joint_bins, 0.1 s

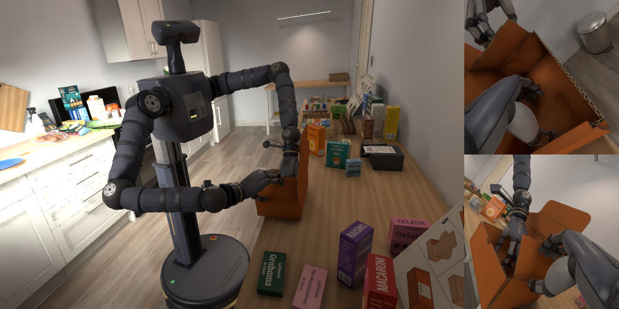R joints 18 47 -24 95 126 -47 -79, 527 -174 968, 30 64 -71, 29 64 71, 53, tips 15 13 125, 21 80 126, 4 81 126, -12 82 121, -28 83 109. L joints 101 9 -141 86 -16 10 109, 529 -23 877, 9 0 -100, -15 99 -1, 72, tips 15 -2 124, 21 -89 125, 4 -88 125, -12 -90 122, -28 -92 108. Torso joints 744. Base. Camera 842 -834 1401, -52 77 -38, 85 52 -10

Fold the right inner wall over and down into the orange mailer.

140 124 121 118 124 114 127 145 128 128 128 128 128 128 128 128 128 128 128 128 128 128 128 128 128 128 128 128 128 128 181 128 128 128 128 128 128 128 128 128 128 128 128 128 128 128 128 128 128 128
